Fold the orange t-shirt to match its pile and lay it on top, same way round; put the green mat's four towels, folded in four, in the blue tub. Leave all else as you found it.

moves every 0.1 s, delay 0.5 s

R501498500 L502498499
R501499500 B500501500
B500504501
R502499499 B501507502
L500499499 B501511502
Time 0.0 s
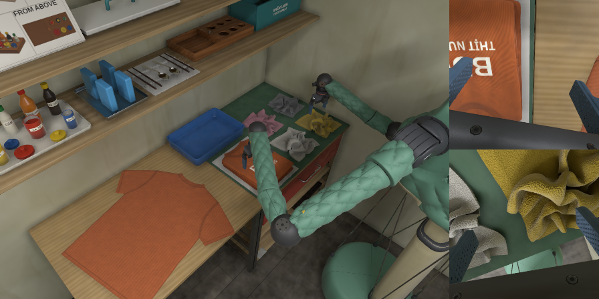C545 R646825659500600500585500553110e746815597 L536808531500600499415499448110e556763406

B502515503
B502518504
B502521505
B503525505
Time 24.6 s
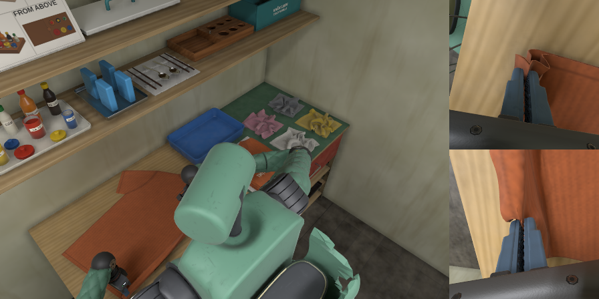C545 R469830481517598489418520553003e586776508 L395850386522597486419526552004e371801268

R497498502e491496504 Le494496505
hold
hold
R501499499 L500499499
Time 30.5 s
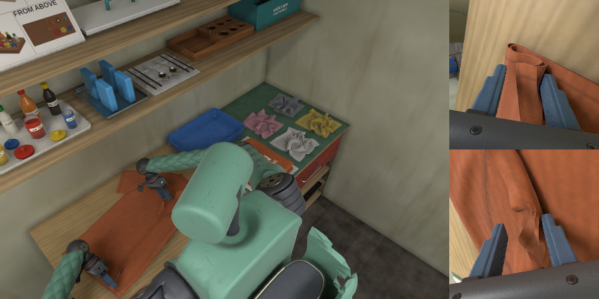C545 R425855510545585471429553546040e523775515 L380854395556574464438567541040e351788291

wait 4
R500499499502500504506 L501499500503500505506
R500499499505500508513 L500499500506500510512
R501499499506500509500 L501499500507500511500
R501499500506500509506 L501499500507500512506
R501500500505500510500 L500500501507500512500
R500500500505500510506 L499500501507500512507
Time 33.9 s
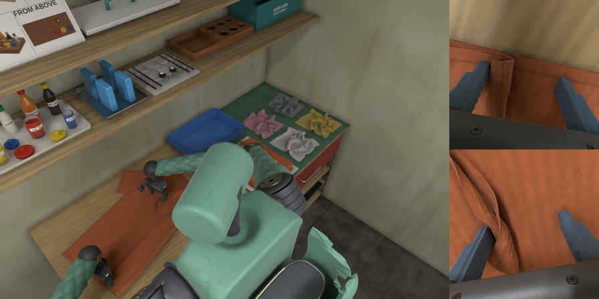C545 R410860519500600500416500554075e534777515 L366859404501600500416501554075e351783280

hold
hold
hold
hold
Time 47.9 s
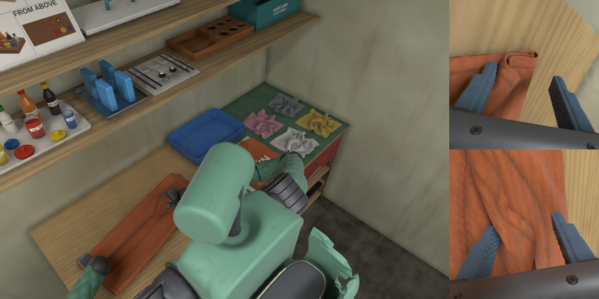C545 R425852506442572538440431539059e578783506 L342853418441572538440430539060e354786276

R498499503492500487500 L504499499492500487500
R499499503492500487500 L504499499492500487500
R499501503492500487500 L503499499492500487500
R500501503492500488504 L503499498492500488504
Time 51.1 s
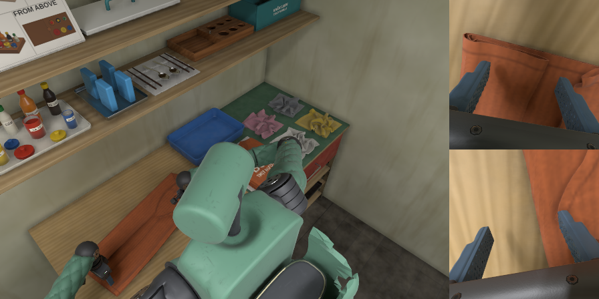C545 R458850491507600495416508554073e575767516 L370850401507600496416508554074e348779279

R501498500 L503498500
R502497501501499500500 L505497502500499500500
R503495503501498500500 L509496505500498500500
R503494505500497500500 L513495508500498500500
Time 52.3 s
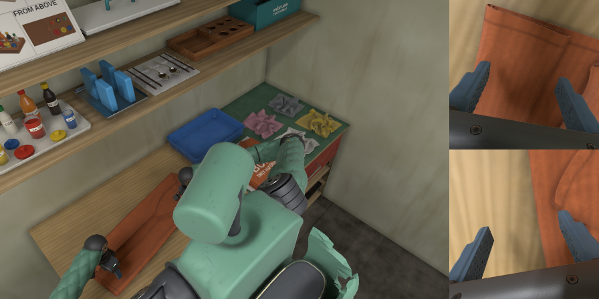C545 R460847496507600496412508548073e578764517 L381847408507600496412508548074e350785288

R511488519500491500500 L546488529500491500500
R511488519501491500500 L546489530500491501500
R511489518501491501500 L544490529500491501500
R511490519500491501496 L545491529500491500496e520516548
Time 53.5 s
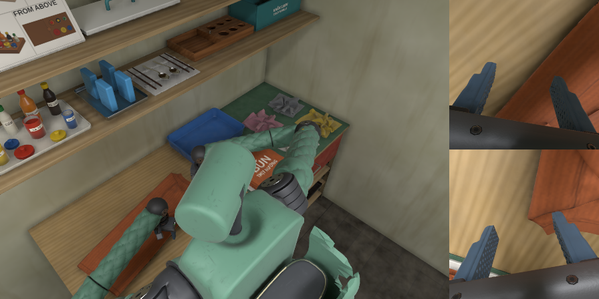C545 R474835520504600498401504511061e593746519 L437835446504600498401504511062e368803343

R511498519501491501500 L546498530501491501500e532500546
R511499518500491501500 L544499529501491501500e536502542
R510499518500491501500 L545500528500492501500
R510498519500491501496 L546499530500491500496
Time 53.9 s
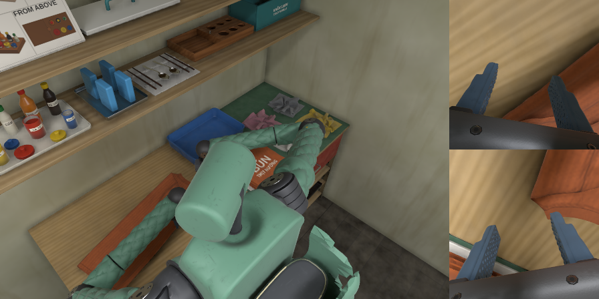C545 R478835528503600499400503499057e596743518 L455835457504600498400504499058e374803359

R510499519500491501500 L544499529501491500500
R511499519501491501500 L545499529501491501500
R510499517501492501500 L543499528501492501500
R510500517500492500500 L542499527501492500500
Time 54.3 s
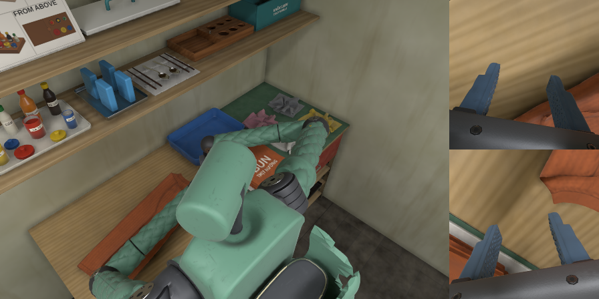C545 R483835538502600499401502484053e601740517 L477835472502600499401502484054e394805380

R508500515500492500500 L536500523501493500500e538493526
R506499513501494501500 L531500520501494500500e532491524
R503499506501497501500 L518499511501496500500e513487520
R501499501500499500500 L507499502e495482518
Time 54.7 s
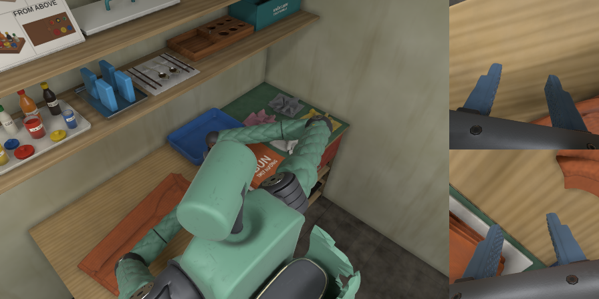C545 R487835545501600500404501473049e603738517 L494835483501600499404501473050e408806390

L499498499500500500500e486479517
L499498498e487478516
Le488477516
Le488476516
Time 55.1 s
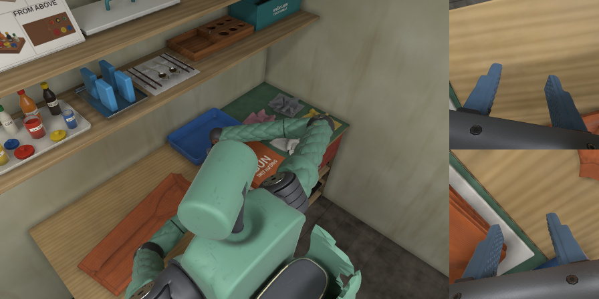C545 R491836552500600500407500463049e604737516 L510836493501600500407501463050e424803402

R502498500500499500496 L504499501500499500496e493477518
R504498504500497500500 L513499507500498500500e506479521
R505499507501496500500 L519499511500497500500e519488518
R505500507501497500500 L518500510500496500500e523495513
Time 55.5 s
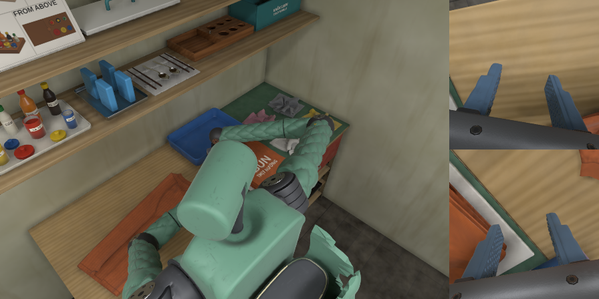C545 R491836552500600500407500463049e604737516 L510836493500600500407500463050e417794408

R503499504500498500500 L513499507
R501498502 L509498504
R500498500500499500500 L505498502501499500500
hold
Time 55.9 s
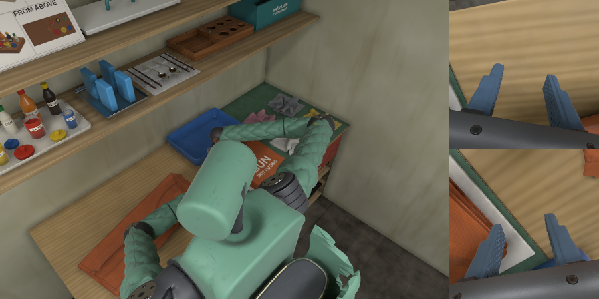C545 R492836554500600500408500460045e605736516 L514837496500600500408500461046e418787415

hold
L500499498500500500500
hold
hold
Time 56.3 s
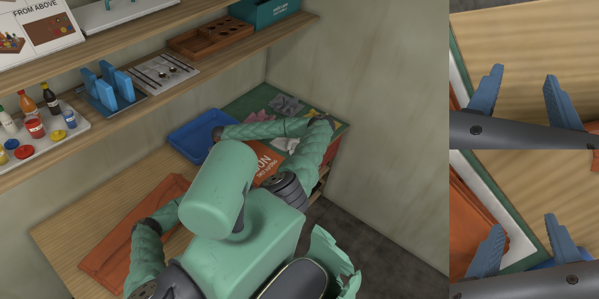C545 R493837556500600500409500458045e605736516 L519837499500600500409500458046e422786417

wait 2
B500499501
B499496506
L500499498 B497491514
B496485523
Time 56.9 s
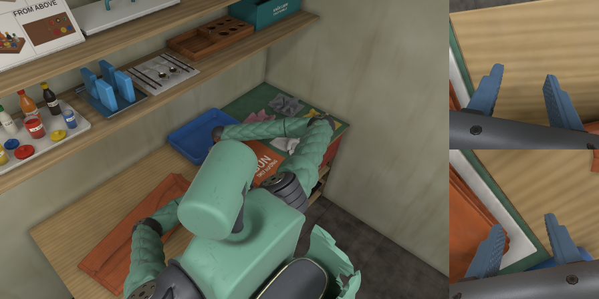C545 R493837556500600500410500457045e605736516 L519837499500600500409500458046e423786417

B495480530
B494475537
B493470544
B493467549
B492465552
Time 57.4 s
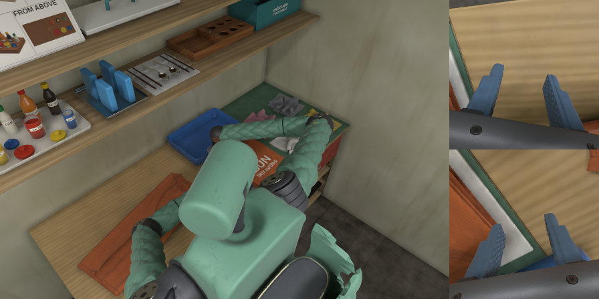C545 R490837556500600500410500456045e603736519 L517837500500600500410500456046e423786416

B492463555
B492462556
B492462556
B492463556
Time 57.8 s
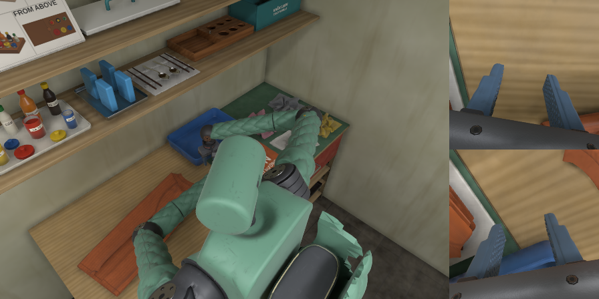C545 R477837559500600500416500446045e593736533 L509837505500600500416500447046e425787412

B492464554
B492466550
B493470545
B494474539
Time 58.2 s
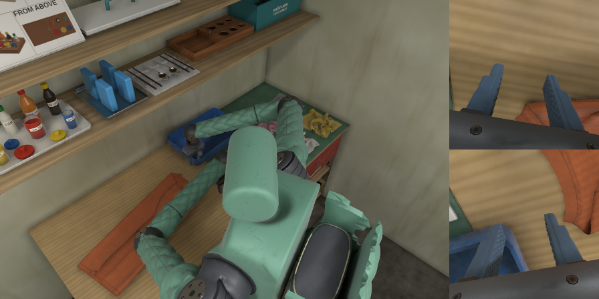C545 R455837559500600500426500433045e574736553 L496837512500600500425500434046e428787405

L500498498 B495479531
B496484524
B497489516
B499495508
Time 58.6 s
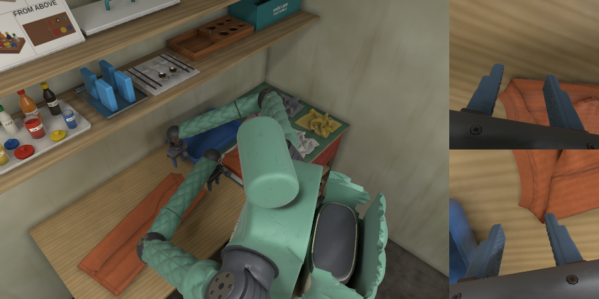C545 R435837556500600500437500422045e553736569 L483837516500600500437500422046e432787400

hold
hold
hold
hold
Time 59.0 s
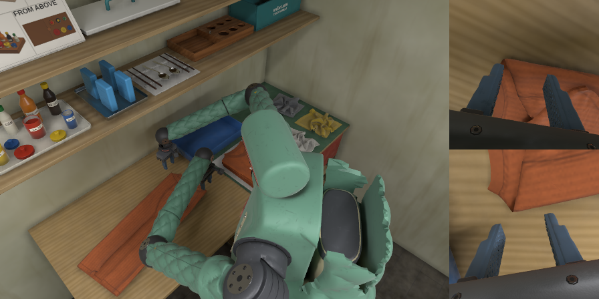C545 R423837553500600500445500417045e539736577 L474837517500600500445500417046e435787397

hold
R502503499 L499503501
R502509498 L495509502
R502517496 L492517504
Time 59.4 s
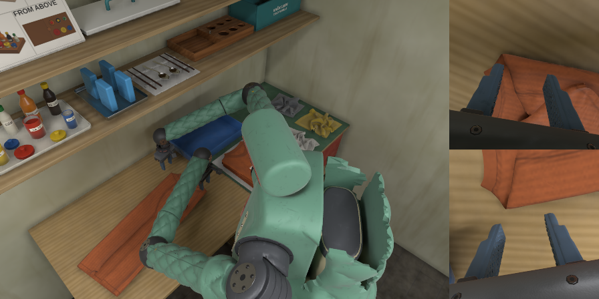C545 R421837552500600500446500416045e536736578 L473837517500600500446500416046e435787396

R502523496 L491523506
R502526497 L493526506e506498510
R502526498 L495526504e498487512
R502527498 L496524502e496484513
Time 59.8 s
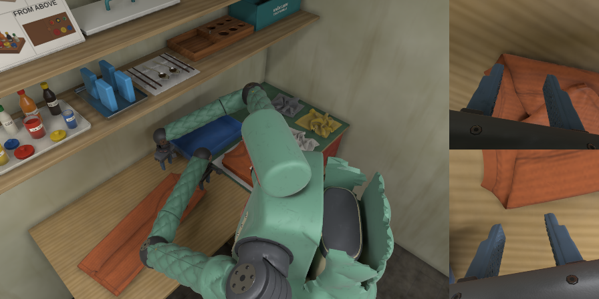C545 R421837552500600500446500416045e537736578 L473838518500600500446500416046e436787397

R501523498 L498513500e499490510
R501513498 L500503499
hold
R501498499501501500497
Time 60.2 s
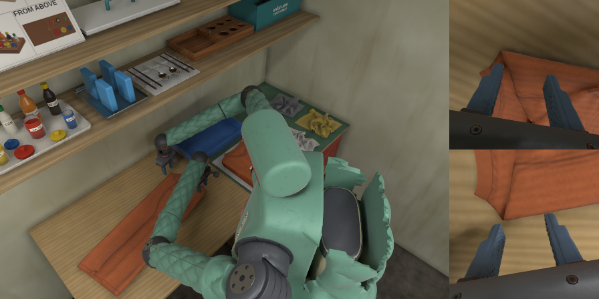C545 R421849551500600500446500416045e534742576 L469849521500600500446500416046e436786399

R501497499501501500496
R500498499500500500509
hold
hold
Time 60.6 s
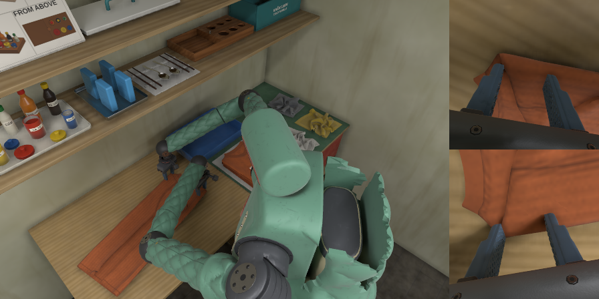C545 R422857551500600500446500416045e533745575 L467854521500600500446500416046e435783400

R501498499
hold
hold
hold
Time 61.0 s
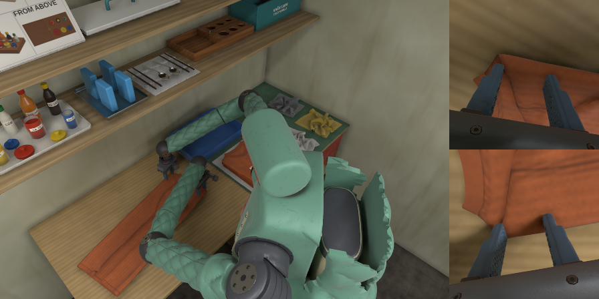C545 R422857551500600500446500416041e532745575 L468854521500600500446500416046e435783400

hold
R501498498 L500498499
hold
hold
L501498499
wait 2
R500499499 L501500499
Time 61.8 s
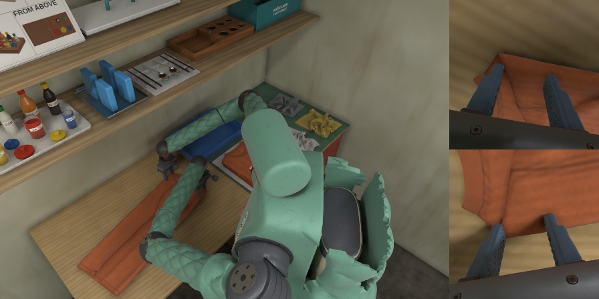C545 R422857551500600500446500416044e532745575 L468854521500600500446500416046e435783400

R500500499 L501501499
R501501499 L501502499
R501502499 L501501499
R501502499 L501501498
R501501499 L501501498
R501501499 L500502499
R500501499500500501494 L500502499500500500493
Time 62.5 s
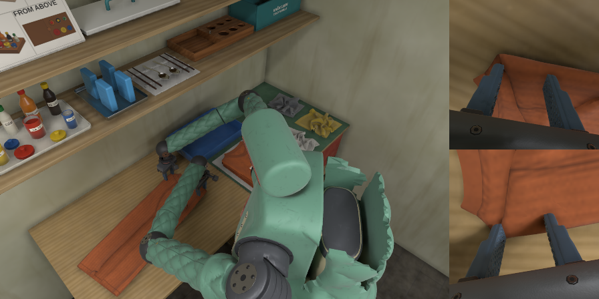C545 R422858551500600500446500416044e532745575 L468855521500600500446500416046e435784400

R500502499 L501500499
R501502499
R501501498
R501501498500500500494 L500499499500500500494
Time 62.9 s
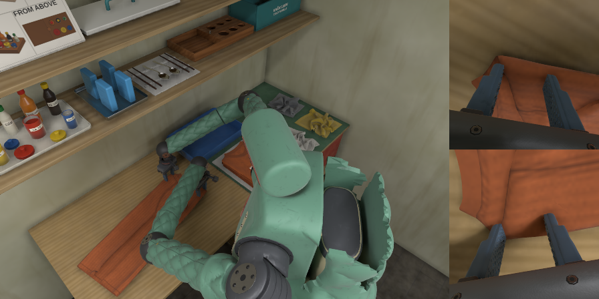C545 R422859551500600500446500416044e532746575 L468856521500600500446500416046e436784399

R500501498 L500501498
R500501497500500499493 L499502497500500500494
R499501496 L499502496
R499501496500500500494 L499501496500500500494
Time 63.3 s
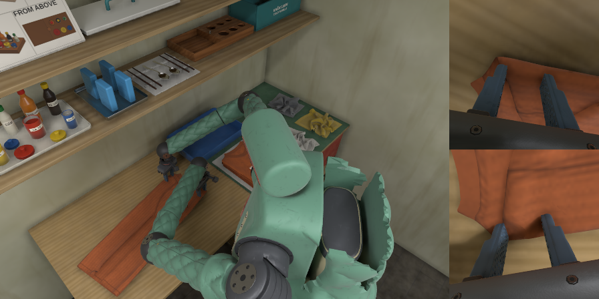C545 R422860551499600500446500416039e532746575 L468857521500600500446500416039e436784400

R500501496 L499501497
R500501496500500500493 L499501497500500500494
R500501495 L499501496
R500500496500500500495 L499501496500500500495
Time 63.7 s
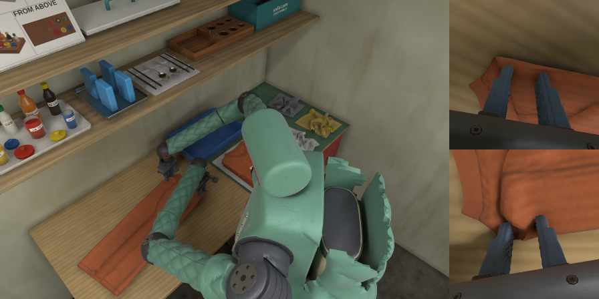C545 R421861550500600500446500416026e531747574 L467858521500600500446500416027e436785399

R499501496 L499502497
R499501496500500500495 L500502497500500500495
R500501495500500500495 L499501496500500500495
R500501496 L499500496
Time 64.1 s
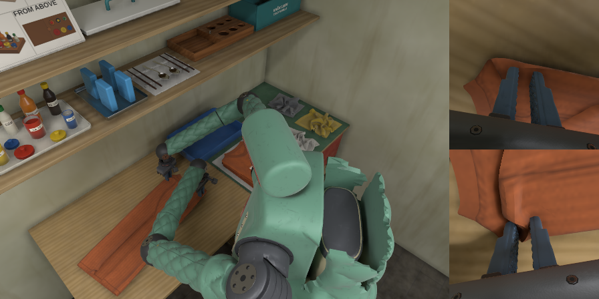C545 R421861550500600500446500416014e531747574 L467859520500600500446500416015e436785398

R500501496 L499500497
R500501496 L499501497
R500501496500500500490
hold
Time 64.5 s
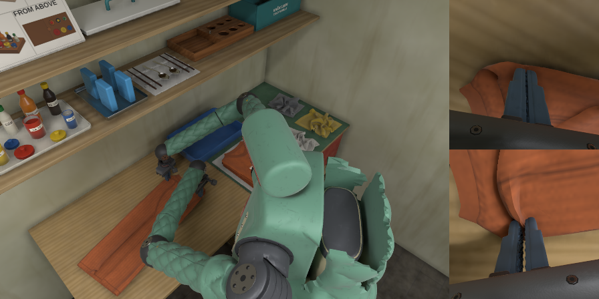C545 R420861549500600500446500416005e530748574 L466860519500600500446500416000e436786397

hold
hold
L500493498500500501500
L499488498501500501507
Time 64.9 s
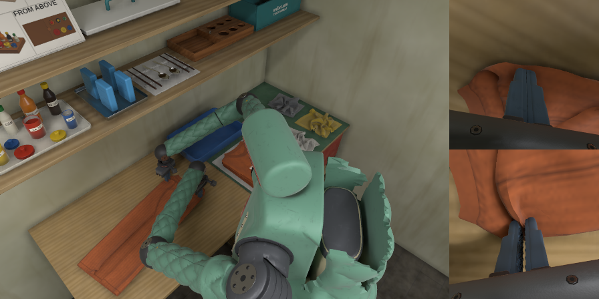C545 R419861548499600500446500416004e530748574 L465861518501600500446500416000e435786396

L499488499
L499492500500500501524
L500495501
L500497502500500500519
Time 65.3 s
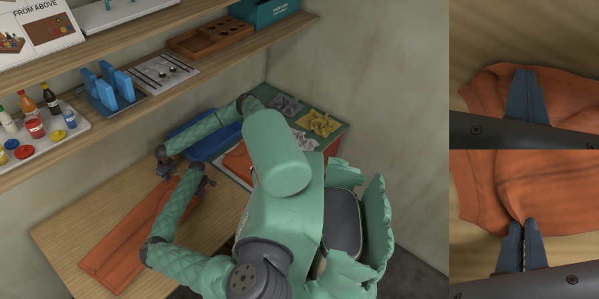C545 R419861547499600500446500416004e530748574 L465860518500600500446500416000e435786396

L499498502
L499499502500500500517
L499499501
hold
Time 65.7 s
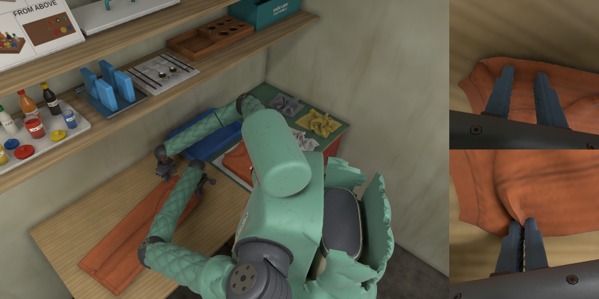C545 R419861547500600500446500416004e530748574 L465857518499600500446500416024e434785396

L501500500
L501503500
L501506499
L501507499
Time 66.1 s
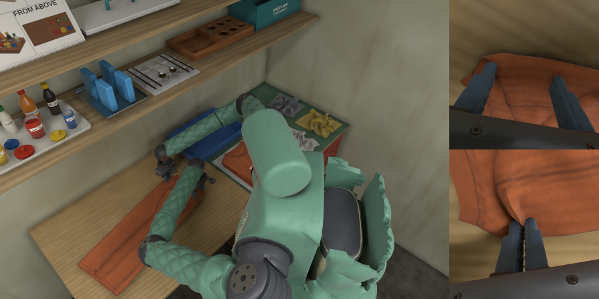C545 R419861547499600500446500416004e530748574 L464857519499600500446500416060e434785397

L501505499
hold
hold
L500498499
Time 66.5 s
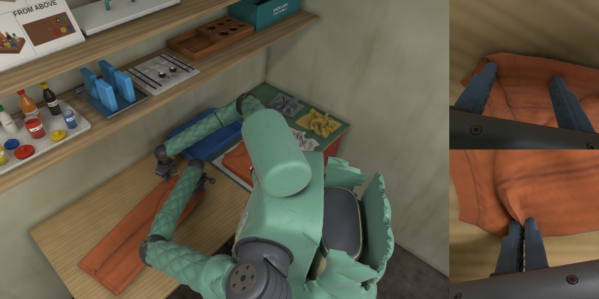C545 R419861547499600500446500416004e530748574 L464859520499600500446500416060e435785398

hold
L500500499
L501502499
L501502499
L501502499
L501503499
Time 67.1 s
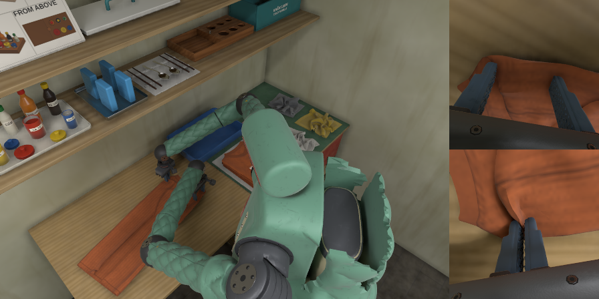C545 R419861547499600500446500416004e530748574 L464860520499600500446500416060e436786398

hold
L501502499
hold
hold
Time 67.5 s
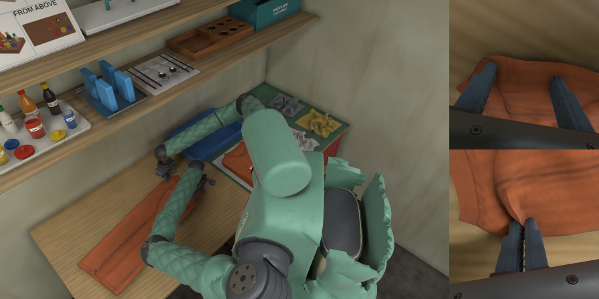C545 R419861547499600500446500416004e530748574 L464861520499600500446500416060e436786398

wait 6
L501502498500500500500
hold
hold
hold
L501503499501500500494
hold
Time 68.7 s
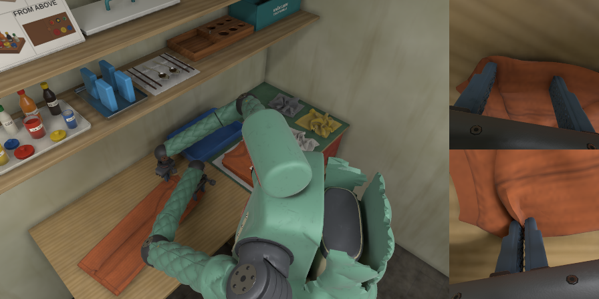C545 R419861547499600500446500416004e530748574 L464861520499600499446499416060e436786398

L501502498
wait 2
L501502499
L500502499500500500493
L500502498
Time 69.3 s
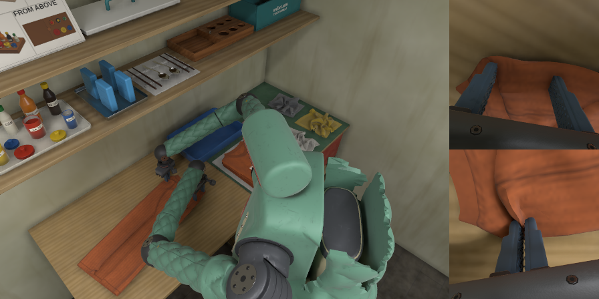C545 R419861547499600500446500416004e530748574 L464861520499600499446499416055e436786398

L500502497501500500494
L499502496
L500503496500500500493
L500503496
L500502497500500500493
